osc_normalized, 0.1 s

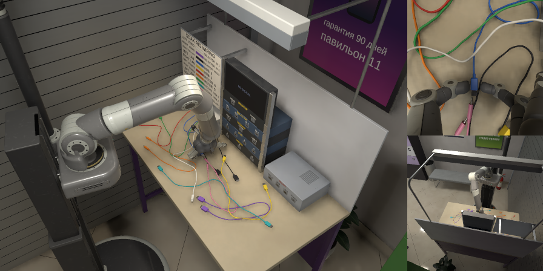R 575 212 10, -1 39 -92, 96 26 10, 19, tips 0 -22 158, 30 125 157, 0 20 160, -30 125 157. Camera 146 -994 1338, 25 68 -69, 94 -35 0

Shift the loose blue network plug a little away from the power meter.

[0.000, 0.000, 0.000, 0.000, 0.000, 0.000, 0.83, 0.000, 0.032, 0.001, 0.000, 0.000, 0.000, 0.000, -0.026, 0.001, 0.000, 0.000, 0.000]
